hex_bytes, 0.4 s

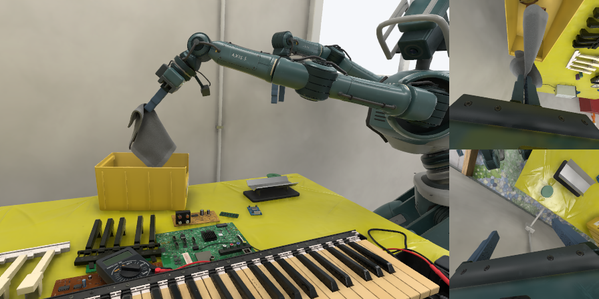R 204 70 1088, 0 100 0, -39 0 -92, 110. L -199 80 781, -66 75 0, 3 3 -100, 4. Camera 1105, 1 24 97, 100 -3 0

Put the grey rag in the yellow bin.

8007FF8008008008000009E8811A36800800800FFC
